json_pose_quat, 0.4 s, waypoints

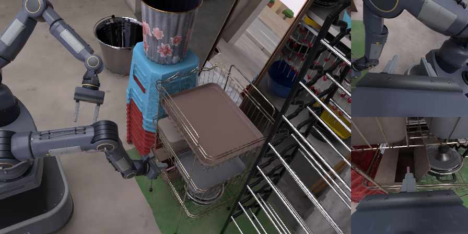R 670 -259 347, 86 6 -50, 7 -100 0, 0. L 356 -142 685, -43 -70 -57, -90 37 22, 60. Camera 191 -1015 1684, 37 56 -74, 89 -45 10
{"right": {"position": [0.670, -0.259, 0.347], "rotation": [0.017, -0.865, -0.032, -0.500], "gripper": 0.000}, "left": {"position": [0.356, -0.142, 0.685], "rotation": [0.430, 0.537, -0.706, 0.168], "gripper": 0.060}}

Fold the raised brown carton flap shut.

{"right": {"position": [0.661, -0.320, 0.359], "rotation": [0.040, -0.855, -0.068, -0.513]}, "left": {"position": [0.356, -0.143, 0.685], "rotation": [0.430, 0.537, -0.706, 0.167]}}
